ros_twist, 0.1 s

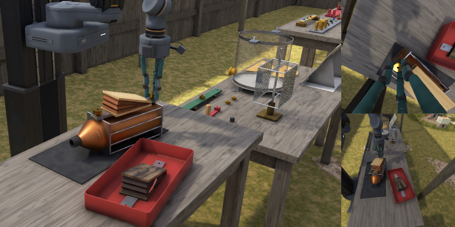R 468 -76 143, 0 0 -100, 90 -43 0, 25. Base. Camera 994 -1245 638, -33 85 -40, 92 39 6

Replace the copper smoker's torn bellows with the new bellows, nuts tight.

twist: {linear: {x: -0.003, y: 0.000, z: -0.003}, angular: {x: -0.05, y: -0.01, z: -2.07}}
gripper: {position: 0.016}
cmd_vel: {linear: {x: 0.000, y: 0.000}, angular: {z: 0.00}}
